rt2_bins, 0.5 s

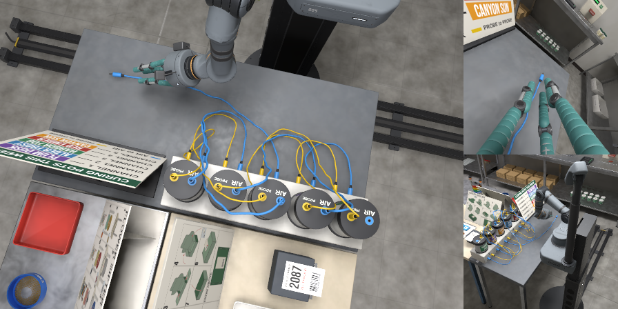R 376 -486 110, 0 -84 -55, -16 -54 83, 26. Base. Camera 768 -158 1058, -20 -1 -98, -19 98 3

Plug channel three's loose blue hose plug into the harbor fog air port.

0 112 81 84 120 154 155 204 128 128 128
